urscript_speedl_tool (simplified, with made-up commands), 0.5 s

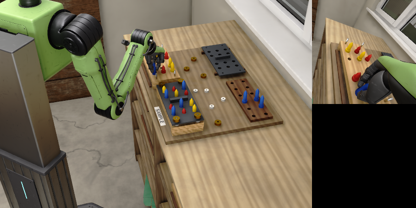R -44 972 1539, 0 100 0, 49 0 87, 8, tips 15 35 125, 24 56 125, 6 59 125, -10 41 60. Base. Camera 1060, -2 60 80, 100 4 0

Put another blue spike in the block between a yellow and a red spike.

speedl(in_tool([0.000, 0.000, 0.000, 0.00, 0.00, 0.00]), a=5)
rq_move(199)
set_thumb([0.000, -0.009, 0.000])
set_index([0.000, 0.015, 0.000])
set_middle([0.000, 0.010, 0.000])
set_ring([0.000, -0.002, 0.007])
set_base([0.000, 0.000, 0.000])
